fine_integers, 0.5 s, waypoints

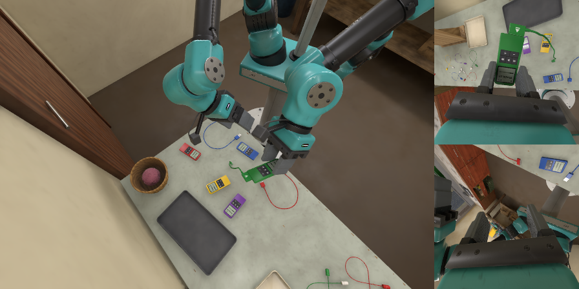R 617 -37 294, -23 66 -71, -13 -75 -65, 72. L 695 98 322, 58 0 -81, -55 -73 -40, 39. Camera 913 73 805, -37 -23 -90, -48 88 -3
61725,-3661,29427,-23915,482,3411,7160,69497,9808,32187,-26021,10216,-8326,3861

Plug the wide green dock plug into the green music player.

59943,-4250,23871,-24293,-3689,1221,7160,80296,11859,28973,-27793,8234,-8004,2882
